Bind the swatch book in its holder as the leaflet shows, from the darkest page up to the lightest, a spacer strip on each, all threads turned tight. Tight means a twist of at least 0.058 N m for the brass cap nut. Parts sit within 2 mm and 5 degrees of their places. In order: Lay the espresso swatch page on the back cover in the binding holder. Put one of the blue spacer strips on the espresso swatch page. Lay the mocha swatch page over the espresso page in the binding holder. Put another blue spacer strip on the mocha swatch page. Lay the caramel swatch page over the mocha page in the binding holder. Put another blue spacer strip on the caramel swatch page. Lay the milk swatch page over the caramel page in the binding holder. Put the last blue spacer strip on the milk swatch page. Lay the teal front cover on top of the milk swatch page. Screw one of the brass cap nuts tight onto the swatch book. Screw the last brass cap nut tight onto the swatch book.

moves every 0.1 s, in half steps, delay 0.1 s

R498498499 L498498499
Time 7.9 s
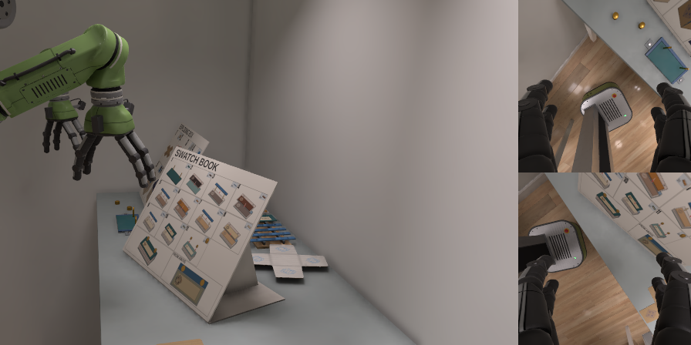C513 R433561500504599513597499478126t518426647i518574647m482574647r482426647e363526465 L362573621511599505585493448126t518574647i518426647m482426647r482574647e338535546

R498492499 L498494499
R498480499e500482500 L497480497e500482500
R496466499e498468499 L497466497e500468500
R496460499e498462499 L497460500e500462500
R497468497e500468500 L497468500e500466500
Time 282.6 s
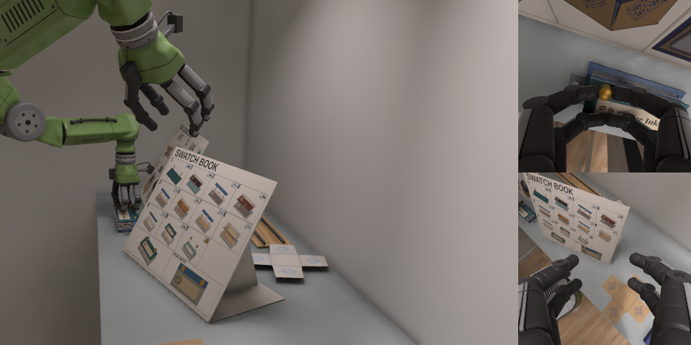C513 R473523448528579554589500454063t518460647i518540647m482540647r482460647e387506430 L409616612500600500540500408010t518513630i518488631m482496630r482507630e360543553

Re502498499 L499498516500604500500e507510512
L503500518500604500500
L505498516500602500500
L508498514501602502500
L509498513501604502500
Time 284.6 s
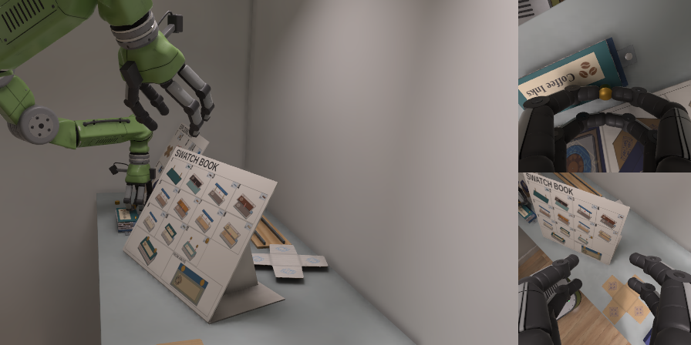C513 R473523449528579554589500454063t518460647i518540647m482540647r482460647e387506430 L419616613500600500519500598010t518513631i518488631m482496630r482507630e365545557

L489498485500600500500
L489498491500584500500
L489500495502566499500t500495497i500508496m500507496r500492496
L493498498502538499500t500498499i500503499m500503499r500497499
L496498498500514500500t500501500i500499500m500499500r500501500
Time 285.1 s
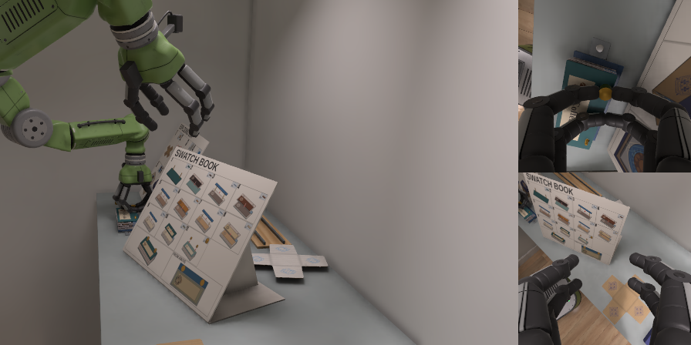C513 R473523449528579554589500454063t518460647i518540647m482540647r482460647e387506430 L416616610500600500585500552010t518513631i518488631m482496630r482507630e363547554

Lt500501500i500499500
Lt500502500i500498500m500498500r500502500
Lt500502500i500498500m500498500r500502500
Lt500506500i500495500m500493500r500507500
Lt500508500i500489499m500485499r500512499
Lt500505500i500492500m500486500r500510500
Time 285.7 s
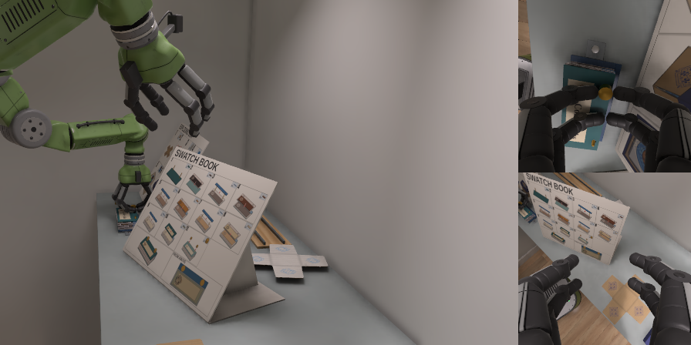C513 R473523449528579554589500454063t518460647i518540647m482540647r482460647e387506430 L416616609500600500588500547017t518518631i518484631m482492631r482511631e363547554

Lt500501500i500496500r500507500
Li500501499m500496500
Li500502500
Li500501500
hold
hold
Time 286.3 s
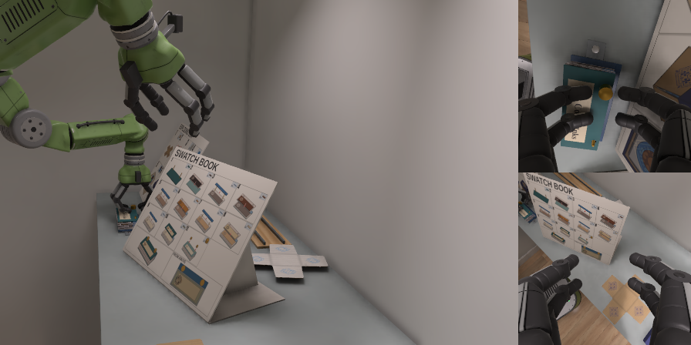C513 R473523449528579554589500454063t518460647i518540647m482540647r482460647e387506430 L416616609500600500588500547028t518522631i518478631m482479631r482522631e363547554

L501496502500472500500
L505494504500440500500
L509494509500412500500
L509494513500394500500
L507496517500386500500e512496513
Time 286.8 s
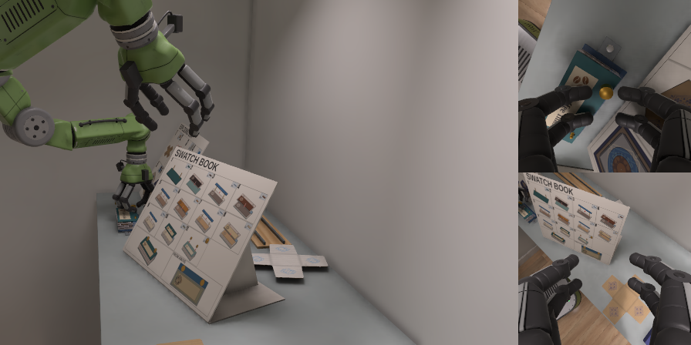C513 R473523449528579554589500454063t518460647i518540647m482540647r482460647e387506430 L418615611500600500546500589028t518522631i518478631m482479631r482522631e365545556

L506496518502384499500e511496515
L500498517502384499500e507494512
L495498516499386498500e505492511
L489498515499386498500e503496510
L488496514500384500500e500496507
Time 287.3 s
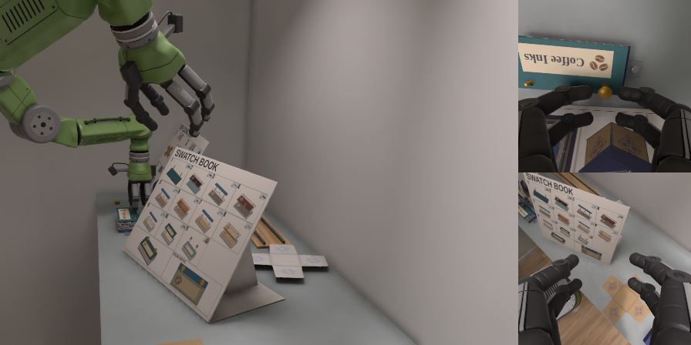C513 R473523449528579554589500454063t518460647i518540647m482540647r482460647e387506430 L418615616500600500454500589028t518522631i518478631m482479631r482522631e366544558

L485498511500384500500e498498504
L483498507500386500500
L481500504500384500500
L478498501500384500500
L480498497502384499500
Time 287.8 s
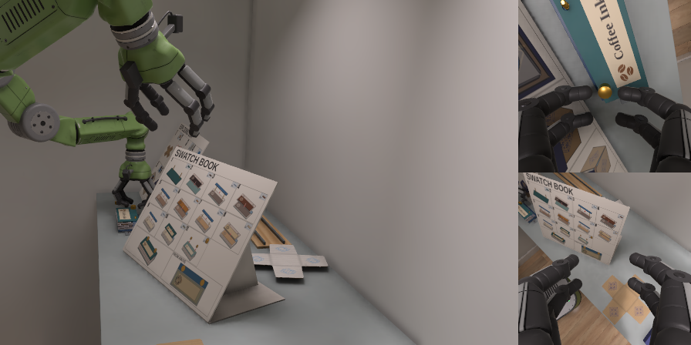C513 R473524449528579554589500454063t518460647i518540647m482540647r482460647e387506430 L414615618500600500400500501028t518522631i518478631m482479631r482522631e365544559

L483498493502386499500
L483498490500386500500
L486498488499384498500
L488500484499384498500
L491500481500384500500
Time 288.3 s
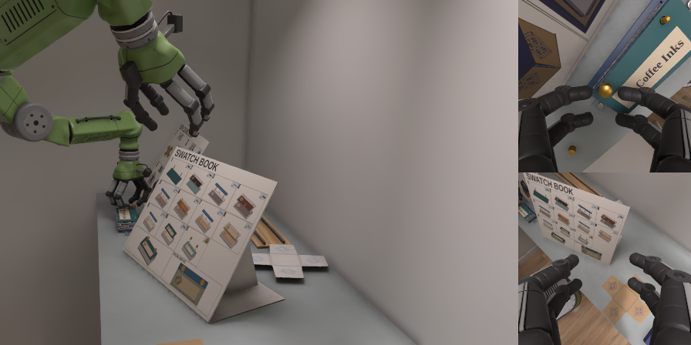C513 R473523449528579554589500454063t518460647i518540647m482540647r482460647e387506430 L410615616500600500451500413028t518522631i518478631m482479631r482522631e362543556

L496498481500384500500
L500498480500384500500
L503500480500384500500e497500490
L507502483500384500500e500500493
L512502486502384499500e502500496
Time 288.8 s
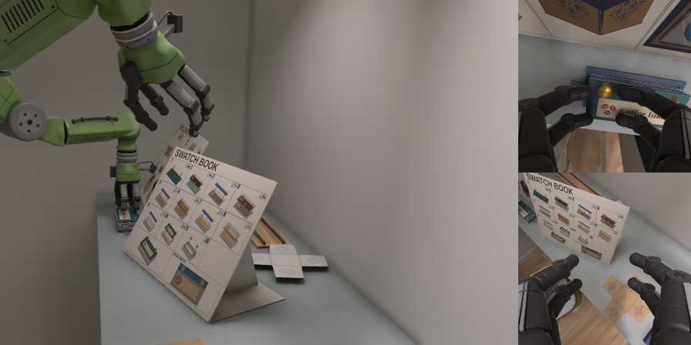C513 R473524448528579554589500454063t518460647i518540647m482540647r482460647e387506430 L410615611500600500553501416028t518522631i518478631m482479631r482522631e360543553

L513502488499388498500
L511502492499404498500
L510500497500424500500t500497500i500503500m500503500r500497500
L504500499500458500500t500495500i500505500m500505500r500495500
L500498500500486500500i500505500r500495500
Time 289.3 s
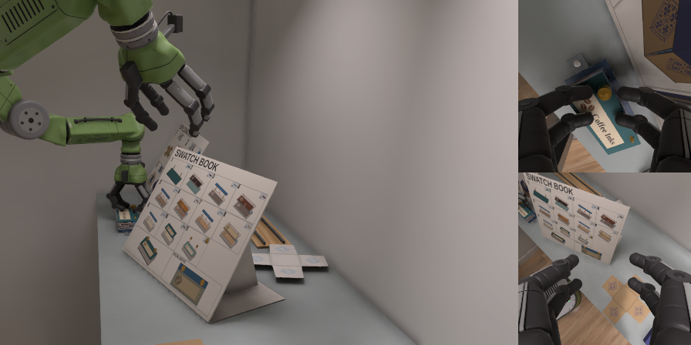C513 R473523449528579554589500454063t518460647i518540647m482540647r482460647e387506430 L413616609500600500599500485025t518520631i518479631m482480630r482520631e361542553

Lt500496500i500505500m500505500r500495500
Li500505500m500505500r500495500
Lt500497500i500505500m500505500r500495500
Lt500497500i500505500m500505500r500495500
Lt500501499i500500499m500505500r500495500
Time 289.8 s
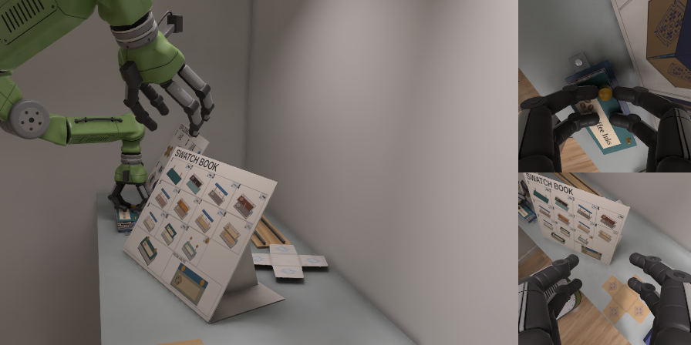C513 R473523449528579554589500454063t518460647i518540647m482540647r482460647e387506430 L413616609500600500599500488013t518515631i518486631m482487631r482513631e362541553

L499500498m500505500r500495500
Lm500505500r500495500
Lm500505500r500495500
Lt500497500i500503499m500502499r500498499
Lt500495498i500507497m500504496r500496496
Lt500493497i500510495m500507494r500492494
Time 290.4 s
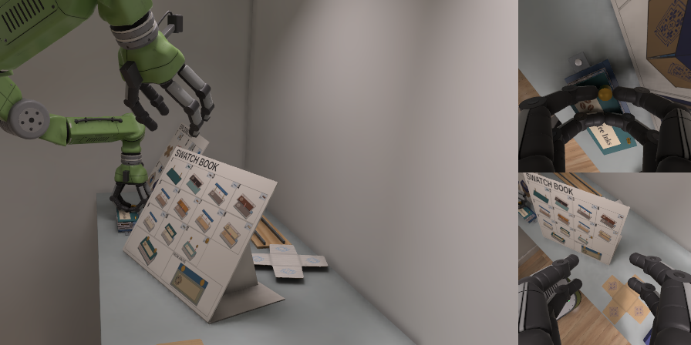C513 R473523449528579554589500454063t518460647i518540647m482540647r482460647e387506430 L413616609500600500599500488014t518516630i518485630m482493631r482507631e362541553

Li500508496m500506496r500494496
Li500509496m500507496r500493496
hold
Lt500494497
hold
L497498500502504499500i500510495r500492496
L494498499502524499500m500508496
L491498501500550500500
L488498504500574500500
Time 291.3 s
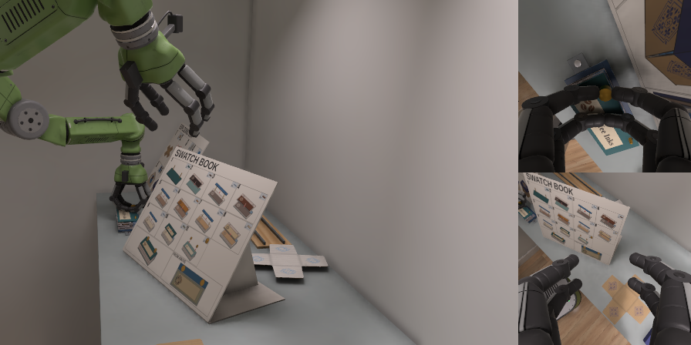C513 R473523449528579554589500454063t518460647i518540647m482540647r482460647e387506430 L413616609500600501598500480010t518514630i518487630m482494629r482506629e361542553

L486498505500592500500
L486498508500600500500
L488498511500602500500
L492498513500600500500
L495496514500600500500
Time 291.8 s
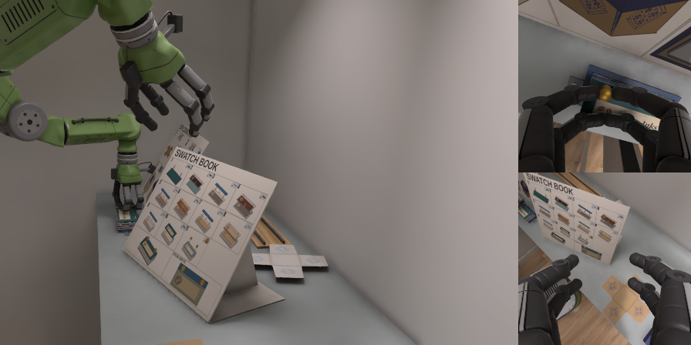C513 R473523449528579554589500454063t518460647i518540647m482540647r482460647e387506430 L410616612500600500544500410010t518514630i518487630m482494629r482506630e360543554

L498496514501600502500
L499498513500600500500
L502498513500600500500
L504498512500602500500
L508498511500602500500
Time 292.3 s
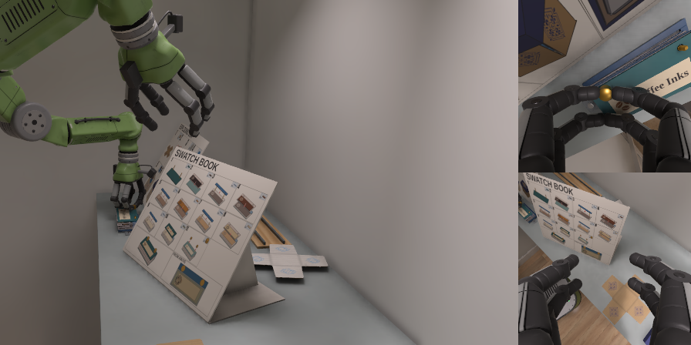C513 R473523449528579554589500454063t518460647i518540647m482540647r482460647e387506430 L410616615500600500463500407010t518514630i518487630m482494629r482506630e362543556

L509498509500602500500
Re502498499 L510496507502600499500e509508509
L514496505502600499500
L514498502500600500500
L513498498500600500500
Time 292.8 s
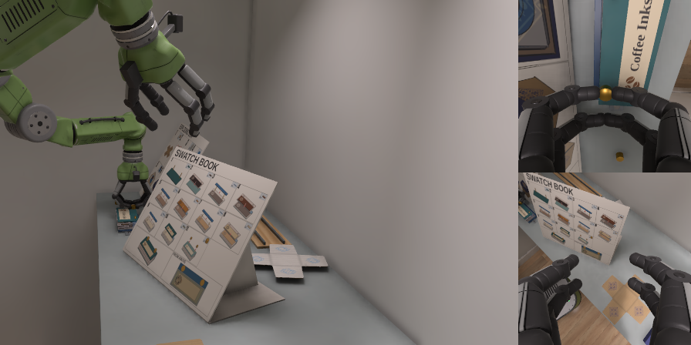C513 R473523449528579554589500454063t518460647i518540647m482540647r482460647e387506430 L413616618500600501403500475010t518514630i518488630m482494629r482506630e364544558

L512498496500602500500
L512498493501602502500
L510498490501600502500
L509496489500600500500
L508496487500600500500
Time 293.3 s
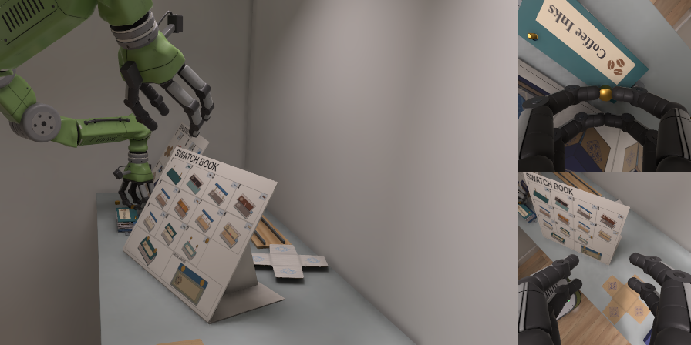C513 R473523449528579554589500454063t518460647i518540647m482540647r482460647e387506430 L417616617500600501423499563010t518514630i518488630m482494629r482506630e366544559

L504498485500600500500
L501498484500600500500
L500498483500600500500
L498498484500600500500
L494498485500600500500
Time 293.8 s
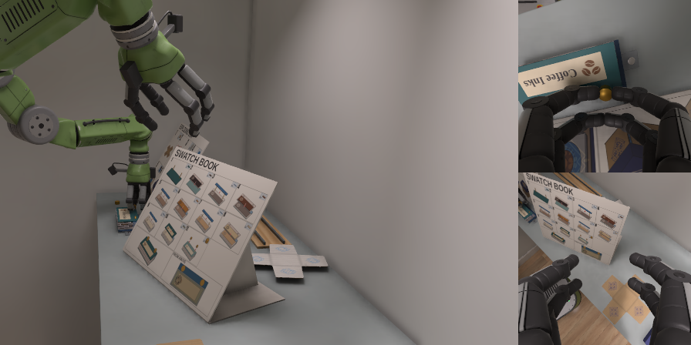C513 R473523449528579554589500454063t518460647i518540647m482540647r482460647e387506430 L418616613500600501504499600010t518514630i518488630m482494629r482506630e365545557

L491498487500600500500
L489498488501598502500
L489498491501584502500
L491498494500566500500t500495498i500507497m500506497r500494497
L493498498500536500500t500498499i500503499m500502499r500498499
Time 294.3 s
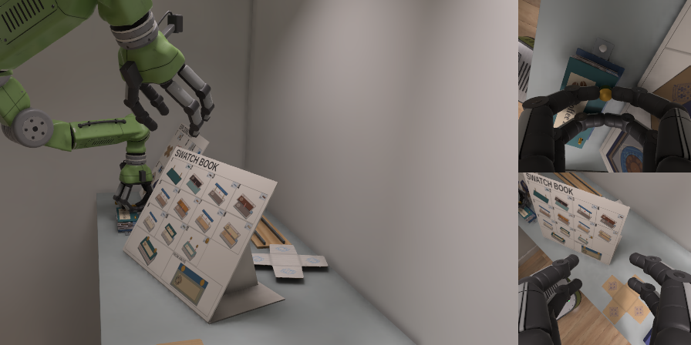C513 R473523449528579554589500454063t518460647i518540647m482540647r482460647e387506430 L417616610500600501580500560010t518514630i518487630m482494629r482506630e363547554

L496498498500512500500t500501500i500499500m500499500r500501500
L497498500t500502500
Li500498500m500498500r500502500
Lt500502499i500498499m500498499r500502499
Lt500505499i500495499m500493500r500507500
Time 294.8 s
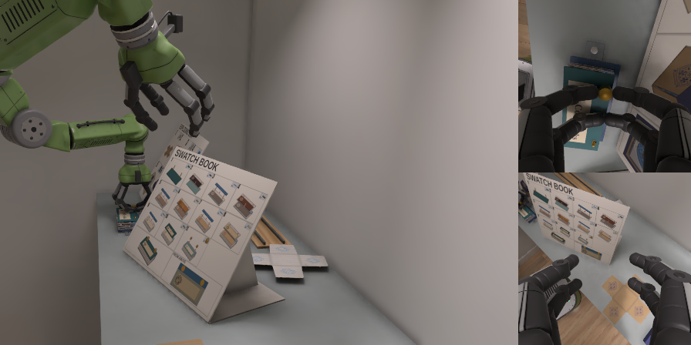C513 R473523449528579554589500454063t518460647i518540647m482540647r482460647e387506430 L416616610500600501589500546014t518516631i518485631m482493630r482508630e363547554

Lt500507500i500492499m500487500r500513500
Lt500504500i500494500m500488501r500512501
Li500497501
hold
hold
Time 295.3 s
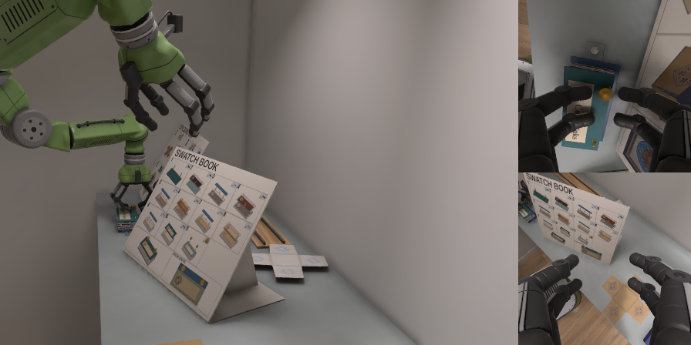C513 R473523449528579554589500454063t518460647i518540647m482540647r482460647e387506430 L416616610500600501589500546028t518522630i518478631m482479630r482521630e363547554

hold
hold
L503496500500474500500
L505494504500444500500
L507494507500418500500
L510494510500402500500
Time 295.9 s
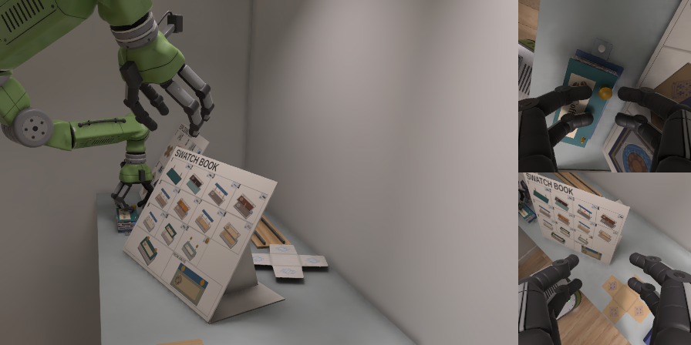C513 R473523449528579554589500454063t518460647i518540647m482540647r482460647e387506430 L417615610500600500573500568028t518522630i518478631m482479630r482521630e363547554

L509496513500394497500
L505496516500392497500
L499498516500392500500e509498513
L497498517500392500500e508498514
L493498515500392500500e505496511
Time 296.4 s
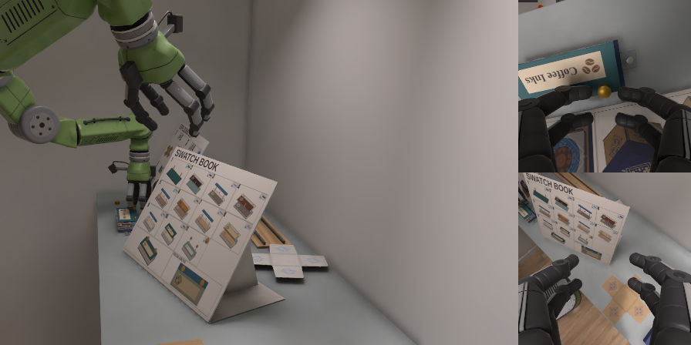C513 R473524449528579554589500455063t518460647i518540647m482540647r482460647e387506430 L418615614500600500484500599028t518522630i518478631m482479630r482521630e366545558

L491498514500392500500e501494509
L488500511500394500500
L485498511502394499500
L483498507502392499500
L482498503499392498500
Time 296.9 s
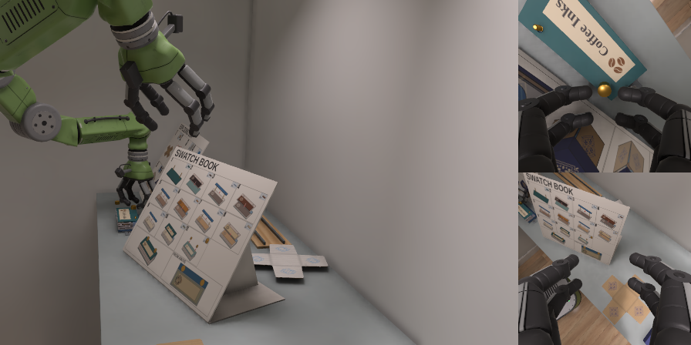C513 R473523449528579554589500454063t518460647i518540647m482540647r482460647e387506430 L416615618500600501408499540028t518522630i518478631m482479630r482521630e366544559

L482498499499392498500
L482498496500392500500
L483500493500394500500
L483498490500392500500
L485498486500392500500
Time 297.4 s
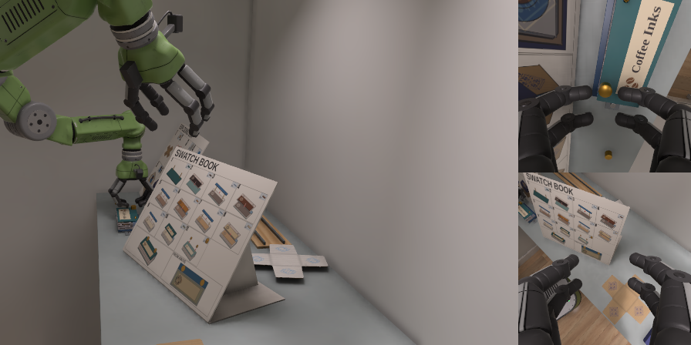C513 R473523449528579554589500454063t518460647i518540647m482540647r482460647e387506430 L411615617500600500417500444028t518522630i518478631m482479630r482521630e364543558

Re502498499 L489498485500394500500e491506487
L491500484502392499500
L495500484502392499500
L499498481500392500500
L501498482499394498500
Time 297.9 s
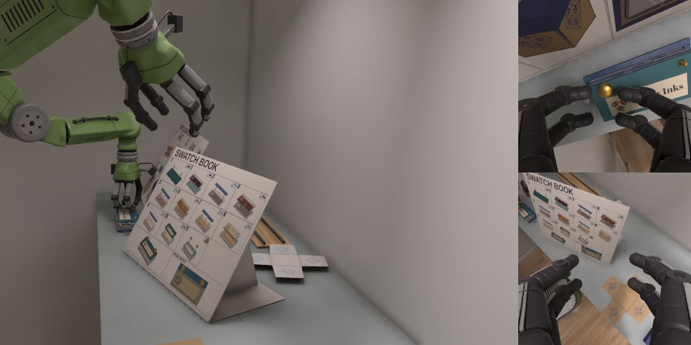C513 R473523449528579554589500454063t518460647i518540647m482540647r482460647e387506430 L410615614500600501503501400028t518522630i518478631m482479630r482521630e361544554

L503500483499394498500
L507502485500392500500
L511502487500392500500
L512502489500396500500
L511502492500410500500
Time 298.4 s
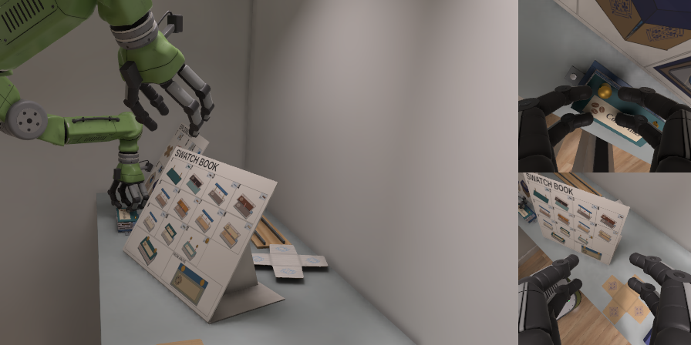C513 R473523449528579554589500454063t518460647i518540647m482540647r482460647e387506430 L412615610500600500585500448028t518522630i518478631m482479630r482521630e361542553

L510500497502430499500t500496500i500503499m500502500r500497500e505500504
L504498499500462497500t500494500i500506499m500505500r500495500e503502500
L500498500499486498500
L497498500500498500500i500505500m500505500r500495500
Lt500498500i500505500m500505500r500495500
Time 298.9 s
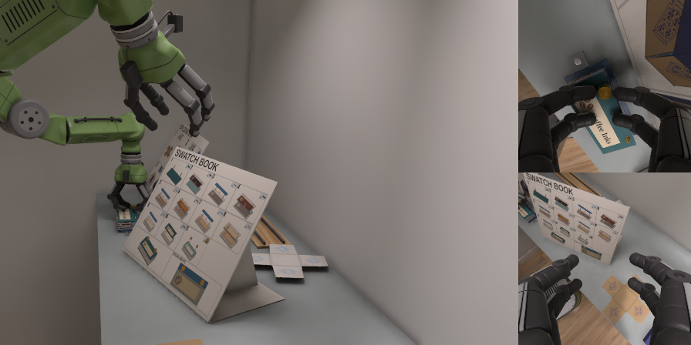C513 R473523449528579554589500455063t518460647i518540647m482540647r482460647e387506430 L414616609500600500599500488017t518516630i518483630m482483630r482517630e361541553

Li500505500m500505500r500495500
Lt500497500i500505500m500505500r500495500
Lt500502500i500499500m500505500r500495500
L500500500m500505500r500495500
Lt500502500m500505500r500495500
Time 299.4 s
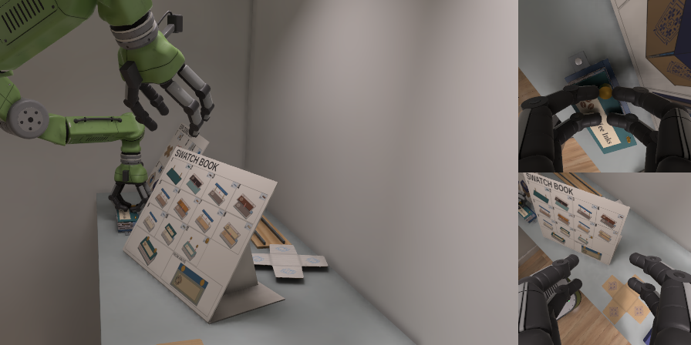C513 R473523449528579554589500454063t518460647i518540647m482540647r482460647e387506430 L413616609500600501599500488014t518516630i518486631m482490630r482510631e361541553

Lm500505500r500495500
Lt500497500i500503499m500501499r500499499
Lt500495498i500507497m500504497r500496497
Lt500493497i500510495m500507495r500493494
Lm500507495r500492495
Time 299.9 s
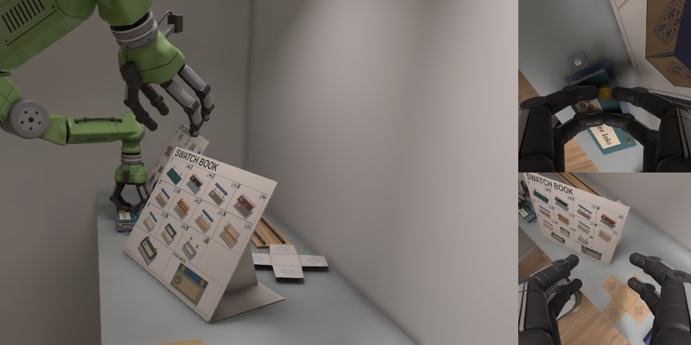C513 R473523449528579554589500454063t518460647i518540647m482540647r482460647e387506430 L413616609500600500599500488012t518514630i518487630m482494629r482506630e362541553

Lt500494497i500510495m500508495r500491495
Lm500508496
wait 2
L494498499500524500500
L491498501500552500500
L488498504500576500500
L486498505500592500500
L486498508500600500500
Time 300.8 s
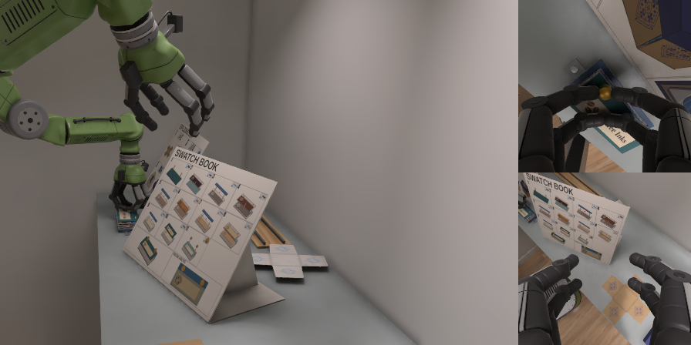C513 R473523449528579554589500454063t518460647i518540647m482540647r482460647e387506430 L412616610500600500589500455011t518514630i518487630m482494629r482506630e361542553

L488498511500600500500
L491498511500600500500
L495498514501602502500
L496500515501602502500
L499500513500600500500
